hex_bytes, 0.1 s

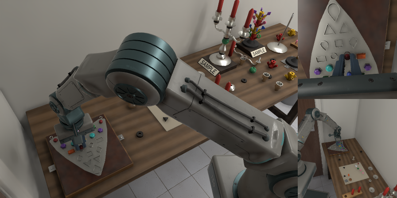R -223 694 452, 0 100 0, -87 -1 -50, 13. Base. Camera 746, 2 71 70, 100 -2 0

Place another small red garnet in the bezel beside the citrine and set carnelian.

8007FA820800800800FFF800800800
